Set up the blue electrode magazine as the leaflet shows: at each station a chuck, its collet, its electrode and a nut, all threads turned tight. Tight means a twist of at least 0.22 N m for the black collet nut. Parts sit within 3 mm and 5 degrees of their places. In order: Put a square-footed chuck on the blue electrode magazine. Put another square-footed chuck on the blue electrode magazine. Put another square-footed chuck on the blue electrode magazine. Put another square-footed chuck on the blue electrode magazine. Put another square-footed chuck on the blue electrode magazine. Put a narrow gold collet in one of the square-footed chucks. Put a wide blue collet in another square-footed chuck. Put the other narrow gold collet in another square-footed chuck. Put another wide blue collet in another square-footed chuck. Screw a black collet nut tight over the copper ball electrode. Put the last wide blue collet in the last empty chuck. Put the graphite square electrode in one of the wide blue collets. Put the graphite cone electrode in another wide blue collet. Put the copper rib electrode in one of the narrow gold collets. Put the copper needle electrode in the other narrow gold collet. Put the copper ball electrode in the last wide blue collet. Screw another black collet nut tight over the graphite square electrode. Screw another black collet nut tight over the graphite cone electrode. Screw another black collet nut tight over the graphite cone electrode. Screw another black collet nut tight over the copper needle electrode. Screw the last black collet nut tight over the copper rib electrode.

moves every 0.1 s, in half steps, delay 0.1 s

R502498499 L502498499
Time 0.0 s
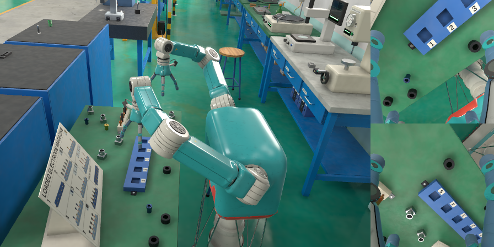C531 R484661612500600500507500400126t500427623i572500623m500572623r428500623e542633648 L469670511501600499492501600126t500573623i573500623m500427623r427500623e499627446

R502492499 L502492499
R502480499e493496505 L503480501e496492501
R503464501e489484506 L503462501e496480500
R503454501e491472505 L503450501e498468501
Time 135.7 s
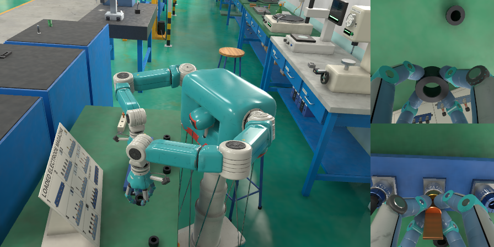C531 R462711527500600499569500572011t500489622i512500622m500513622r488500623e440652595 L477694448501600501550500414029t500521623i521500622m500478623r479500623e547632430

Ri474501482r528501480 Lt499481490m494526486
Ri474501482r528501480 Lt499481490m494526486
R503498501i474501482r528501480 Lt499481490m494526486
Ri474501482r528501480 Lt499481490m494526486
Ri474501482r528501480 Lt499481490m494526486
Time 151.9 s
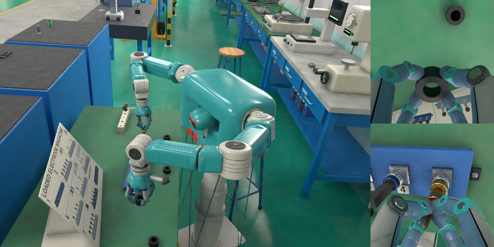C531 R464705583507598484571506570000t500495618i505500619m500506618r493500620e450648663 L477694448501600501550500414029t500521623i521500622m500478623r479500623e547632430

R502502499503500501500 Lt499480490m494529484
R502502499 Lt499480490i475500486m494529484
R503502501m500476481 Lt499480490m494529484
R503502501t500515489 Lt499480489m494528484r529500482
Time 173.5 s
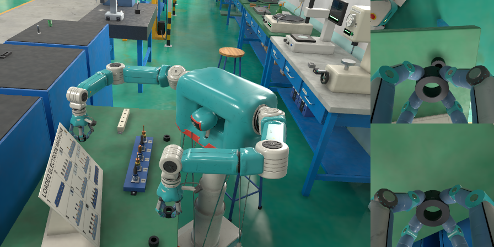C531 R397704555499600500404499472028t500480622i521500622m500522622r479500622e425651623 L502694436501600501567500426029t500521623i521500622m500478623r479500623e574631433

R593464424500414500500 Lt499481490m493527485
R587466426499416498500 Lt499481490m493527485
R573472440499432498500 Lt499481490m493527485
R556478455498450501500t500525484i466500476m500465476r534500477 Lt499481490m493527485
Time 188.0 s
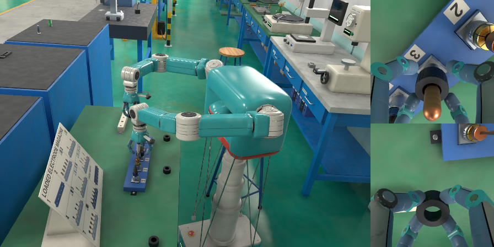C531 R446696602500600500422500438028t500480622i521500622m500522622r479500622e478649667 L465716545501600500508500400047t500530623i530500623m500470623r470500623e516646496

L502498499502456499500
L501496502500488500500
L503498501
hold
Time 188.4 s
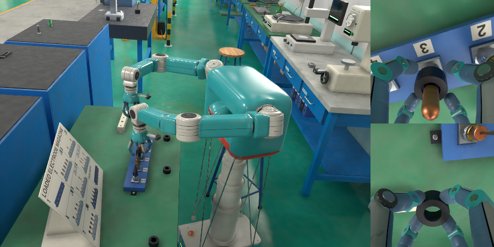C531 R446696602500600500422500438028t500480622i521500622m500522622r479500622e478649667 L465716545501600501546500411047t500530623i530500623m500470623r470500623e516646496

Lt500495500i492500500m500506500r506500500
L502496499500502500500i490500500
Lt500495500i496500500
Lt500495500i495500500m500506500r506500500
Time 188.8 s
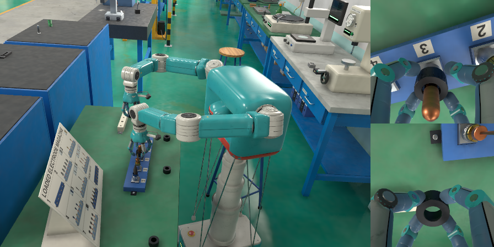C531 R446696603500600500422500438028t500480622i521500622m500522622r479500622e478649667 L465716545501600501545500411040t500527623i525500623m500473624r473500623e516646496

Lt500497500i499500500m500503500r503500500
L501498502t500494497i489500495m500512495r511500495
L501500502500524500500t500487493i477500488m500523488r522500488
L502500499500568500500i479500489m500521489r520500489
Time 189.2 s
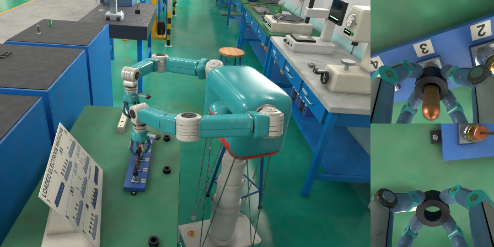C531 R446696603500600500422500438028t500480622i521500622m500522622r479500622e478649667 L465716545501600501545500411033t500522623i523500623m500476624r477500623e516646496

L502498499498600501500t500485492i474500486m500525486r524500487
L502498499498610501500t500481489i469500481m500530481r529500482
L502496499499610503500t500480489i468500480m500532480r531500481
L502496499501612502500i468500479m500532479r531500479
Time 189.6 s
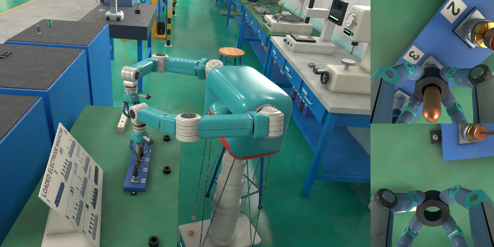C531 R446696603500600500422500438028t500480622i521500622m500522622r479500622e478649667 L465716545501600500483500402029t500520621i521500622m500478622r479500622e516647496

L502496499498612501500
L502496499498612501500
L503496501498612501500
L504496499500612500500t500480488
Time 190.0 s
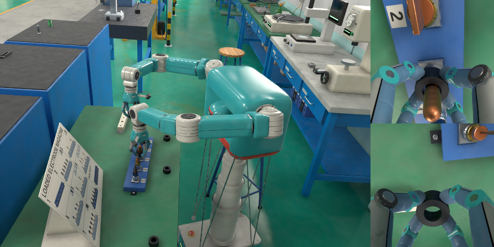C531 R446696603500600500422500438028t500480622i521500622m500522622r479500622e478649667 L465716545501600499416500446029t500520621i521500622m500478622r479500622e516648496

L504496499501612502500i468500479m500532479r532500480
L504498499499612503500
L502498499498612501500
L502498499498612501500
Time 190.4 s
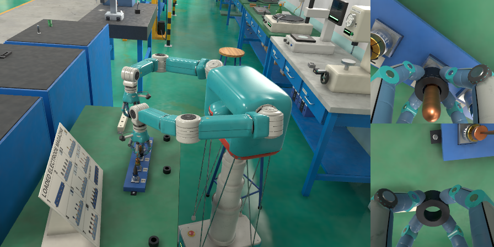C531 R446696603500600500422500438028t500480622i521500622m500522622r479500622e478649667 L465716545500600500404500526029t500520621i521500622m500478622r479500622e516648496

L504498499498612501500
L504496499500612500500
L502496499500610500500
L501498497499610503500
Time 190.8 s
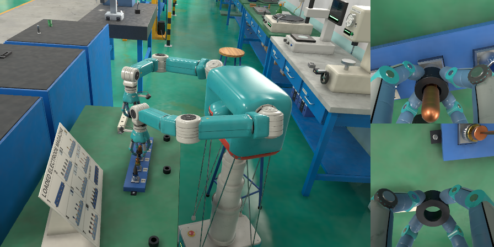C531 R446696603500600500422500438028t500480622i521500622m500522622r479500622e478649667 L465716546500600500455500589029t500520621i521500622m500478622r479500622e516648496

L502498499499612503500
L502496499500612500500
L501496497500612500500
L501496497498612501500
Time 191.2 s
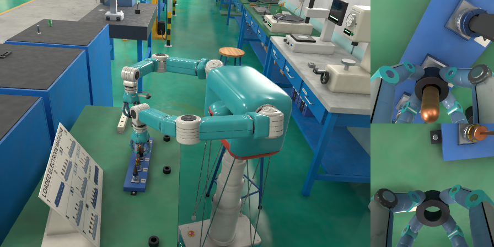C531 R446696603500600500422500438028t500480622i521500622m500522622r479500622e478649667 L465716546499600500535500594029t500520621i521500622m500478622r479500622e516649495

L502496499498612501500
L502498499498612501500i467500478r532500479
L502498499501612502500
L502496499501612502500
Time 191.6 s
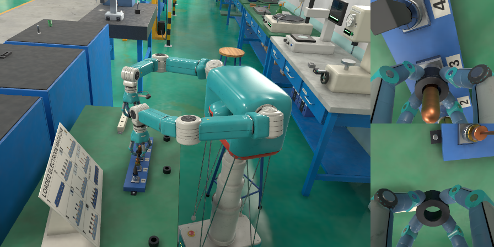C531 R446696603500600500422500438028t500480622i521500622m500522622r479500622e478649667 L465716545500600501593500537029t500520621i521500622m500478622r479500622e516649495

L502496499498612501500
L500496500498612501500
L500496500498586501500
L502496499500542500500
